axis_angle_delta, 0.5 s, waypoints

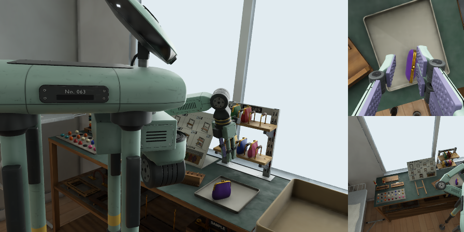R 565 171 966, 29 8 -95, 24 -97 0, 29. Base. Camera -20 -711 1354, 35 91 -23, 94 -35 6

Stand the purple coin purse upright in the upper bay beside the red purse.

position: -3.2 -2.6 -5.6; rotation: -0.45 0.51 -0.73 1.3
base: 0.0 0.0 0.0
